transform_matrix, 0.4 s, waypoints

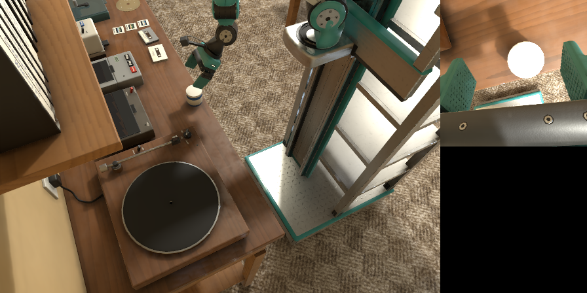R 605 -242 950, 61 -8 -79, -13 -99 0, 94. Camera 883 533 1752, -24 -49 -84, -90 43 0
matrix: 0.784 -0.133 0.606 0.605 -0.106 -0.991 -0.082 -0.242 0.612 0.000 -0.791 0.950; gripper: 0.094

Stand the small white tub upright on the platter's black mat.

matrix: 0.777 -0.189 0.600 0.593 -0.149 -0.982 -0.116 -0.254 0.611 0.001 -0.792 0.908
